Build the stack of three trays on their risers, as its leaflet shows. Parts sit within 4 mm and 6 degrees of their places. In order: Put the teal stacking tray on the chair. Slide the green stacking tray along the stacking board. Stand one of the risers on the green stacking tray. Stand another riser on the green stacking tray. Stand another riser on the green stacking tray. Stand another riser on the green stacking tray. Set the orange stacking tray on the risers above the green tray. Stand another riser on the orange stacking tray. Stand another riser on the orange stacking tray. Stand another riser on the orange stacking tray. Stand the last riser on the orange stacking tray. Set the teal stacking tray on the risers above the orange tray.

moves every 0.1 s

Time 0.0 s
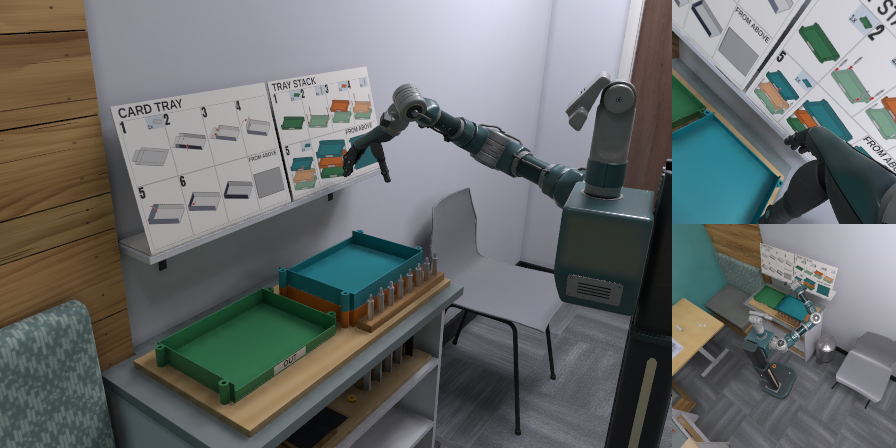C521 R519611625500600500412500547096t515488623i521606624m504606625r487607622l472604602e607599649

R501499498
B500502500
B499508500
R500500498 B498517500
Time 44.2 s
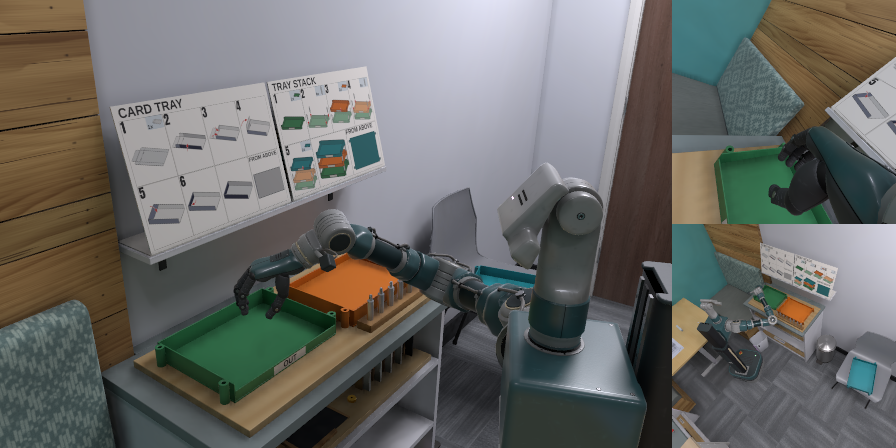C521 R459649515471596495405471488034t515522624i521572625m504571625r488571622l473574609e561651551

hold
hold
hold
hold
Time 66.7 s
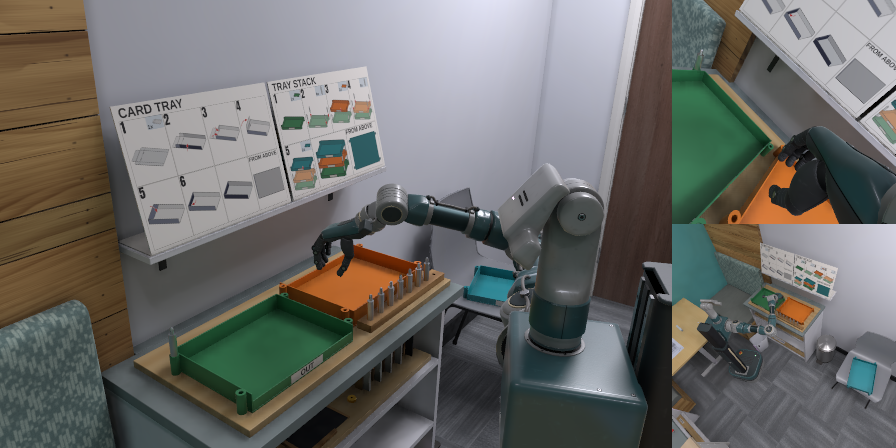C521 R496651569483598506410482539035t515522625i521572626m504572625r487572621l472574609e607627553

R547504530500501500500e545485483
R547503531500502500500
R547504531
R546504530501501500500
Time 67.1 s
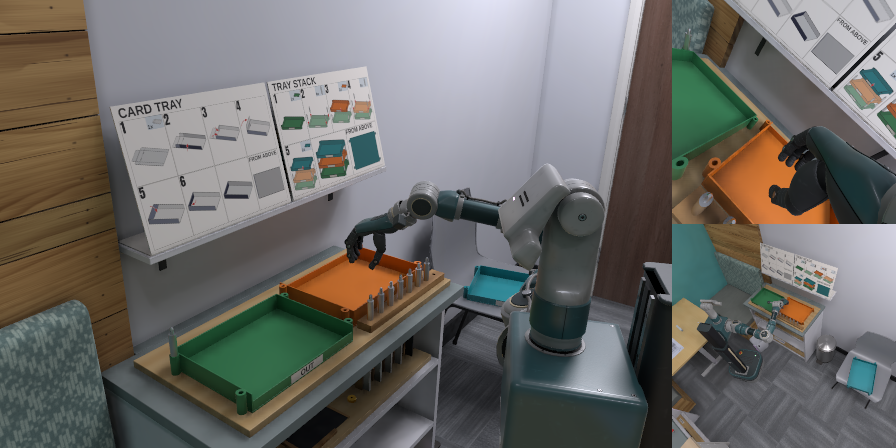C521 R518653584483598507411482541035t515522625i521572626m504572625r487572621l472574609e624621545

R546504530501501500500
R547503530501502500500
R547504531500502500500
R546504531
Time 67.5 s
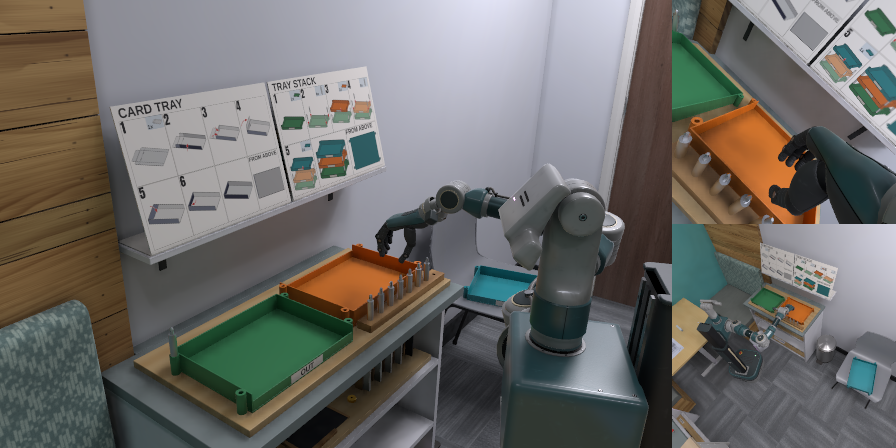C521 R537655597482598507412481543035t515522625i521572626m504572625r487572621l472574609e635619538

R545504530500501500500
R543504528501501500500
R540504525501502500500
R533504521
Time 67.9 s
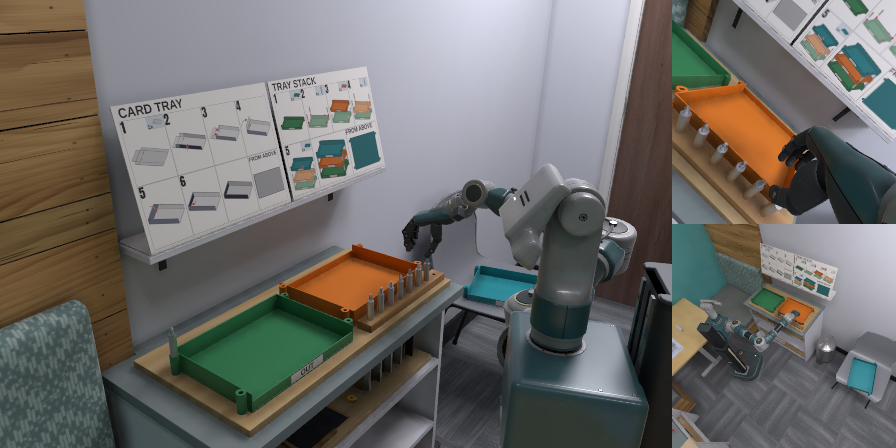C521 R555656608482598508413480544035t515522625i521572626m504572625r487572621l472574609e640621534

R524506516
R514511510
R506512504
R502506500
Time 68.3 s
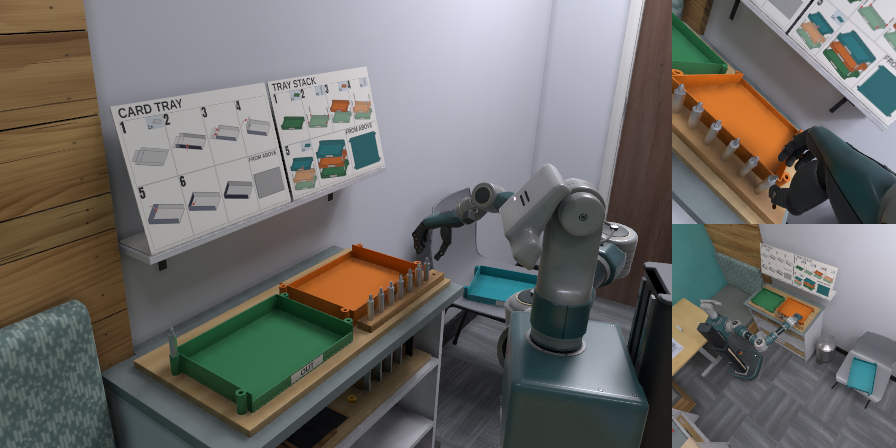C521 R561661612482598508413480544035t515522625i521572626m504572625r487572621l472574609e641624534

R500501499
hold
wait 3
R498499499
hold
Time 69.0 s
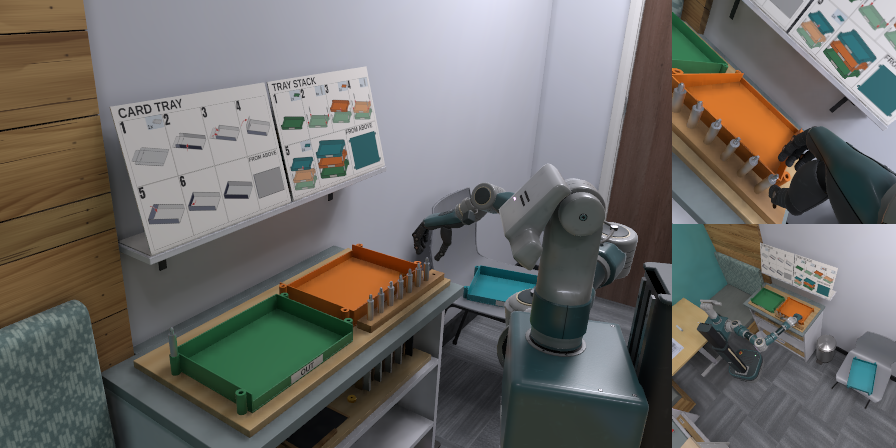C521 R560661612482598509413480544035t515522625i521572626m504572625r487572621l472574609e640624534

hold
hold
R500507499t500504500i500495500m500498500r500498500l500497500
R500514499t500506500i500493500m500495500r500496500l500495500
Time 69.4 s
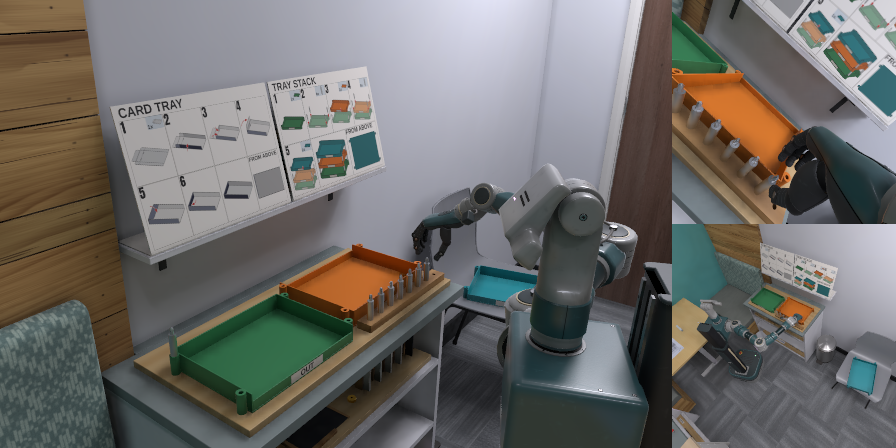C521 R560661612482598509413480544034t515522625i521572626m504571625r487572621l472574609e640624534

R500518499t500506500l500495500
R500519499t500505500i500493500m500495500r500496500l500495500
R500516498t500505500i500493500m500495500r500496500l500495500
R500511499t500504500i500493500m500495500r500496500l500495500
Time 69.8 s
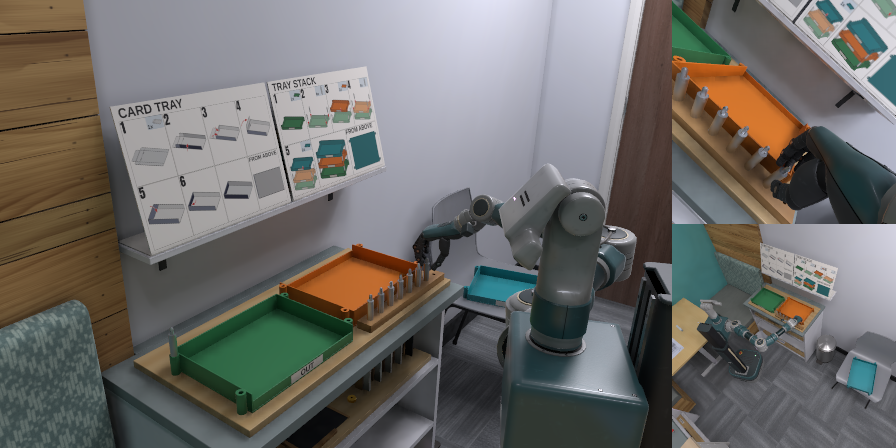C521 R560669612482598509413480544019t515530625i521562626m504565625r487566621l472567609e641626534

R499505499t500504500i500494499m500495500r500496500l500495500
Rt500505500m500495500r500496500l500495500
Rt500505500m500495500r500496500l500495500
Rt500501500m499500500r500495500l500495500
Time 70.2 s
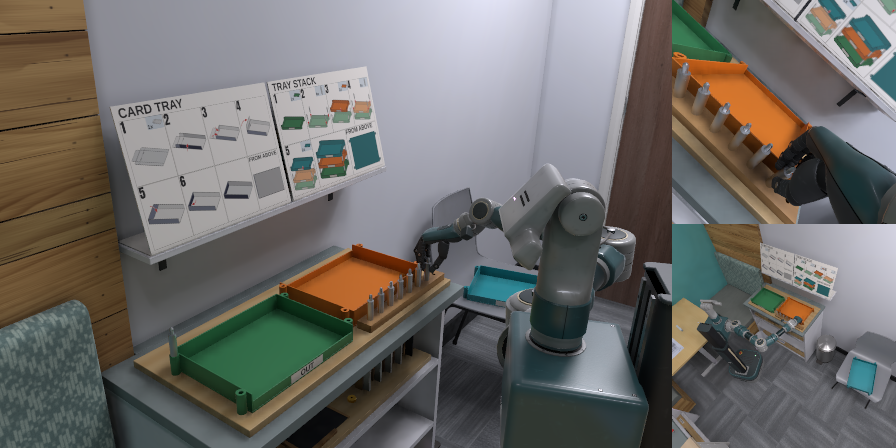C521 R560671612482598509413480544010t515534625i521557625m504560626r487561621l472560609e641626534

R500499499t500505498i500497499m500499499r500492500l500495500
R500495499t501509496i500495498m500498498
R500490499t501511496i500494498m500497498
R500481498i500496499
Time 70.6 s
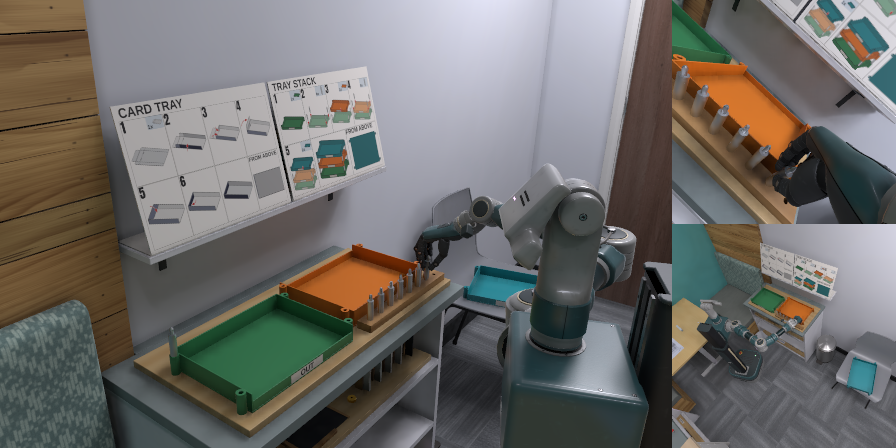C521 R560669613482598509413480544006t516536623i521554624m504561625r487554621l472556609e641625534

R499472498t500504499i500498500m500496499
R497460496t499504499
R494452492
R488450484500498500500t499505499m501495498r500499500l500499500
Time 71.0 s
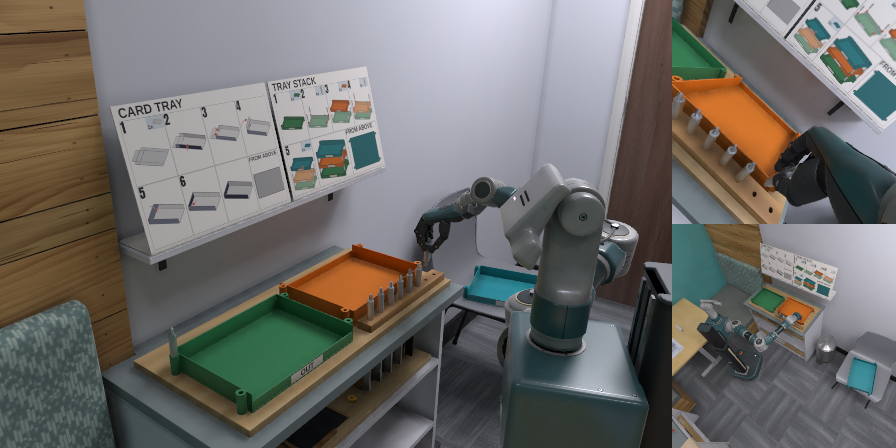C521 R559654611482598509413480544006t516536624i521554625m503561625r487553621l472555609e640622534

R482454477500497500500
R474464469500497500500t500507498i500498499
R469475462500496499500t500508498i500497499
R466487458500495499500t500509497m500494498e496497503
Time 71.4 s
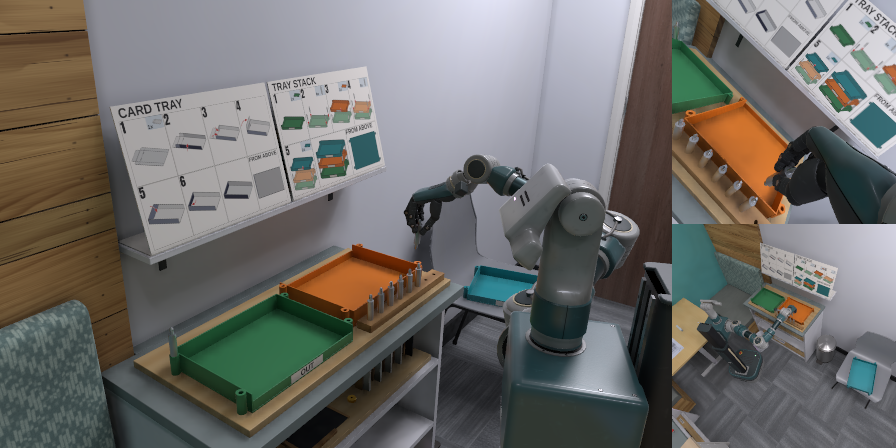C521 R550638599482598508410481540006t516536624i521553625m504560625r487553621l472554609e639618534

R465495456500495500500i499497499e497501503
R465501456500495500500t500509497i499496499r500499500l500499500
R465505456500495500500m501493497
R465506456499495500500
